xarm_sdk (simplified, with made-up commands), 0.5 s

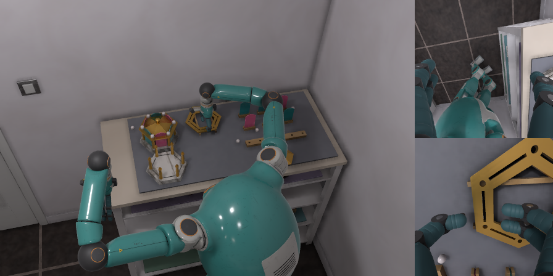R 533 -326 53, 0 1 -100, 86 -51 -1, 43, tips 0 -30 130, 12 29 131, -12 29 131. L 355 340 287, 0 1 -100, 73 -69 -1, 126, tips 0 75 145, 12 -74 147, -12 -74 147. Base. Camera -521 710 1682, 46 -46 -76, -69 -72 1
right.set_servo_cartesian([533.1, -325.8, 52.7, -179.7, -0.2, 59.4])
right.set_gripper_position(288)
right.move_thumb(0.0, -30.4, 129.9)
right.move_index(11.5, 29.4, 130.8)
right.move_middle(-11.5, 29.5, 130.9)
left.set_servo_cartesian([354.6, 339.7, 287.0, -179.7, -0.1, 46.6])
left.set_gripper_position(850)
left.move_thumb(0.0, 75.1, 145.4)
left.move_index(11.5, -74.0, 146.6)
left.move_middle(-11.5, -74.1, 146.5)
base.move(0.0, 0.0, 0.0)

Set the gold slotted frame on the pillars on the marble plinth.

right.set_servo_cartesian([532.9, -327.5, 44.1, -179.7, -0.2, 59.5])
right.set_gripper_position(286)
right.move_thumb(0.0, -30.2, 129.9)
right.move_index(11.5, 29.7, 130.9)
right.move_middle(-11.5, 29.8, 131.0)
left.set_servo_cartesian([354.6, 339.7, 286.9, -179.7, -0.1, 46.6])
base.move(0.0, 0.1, 0.0)
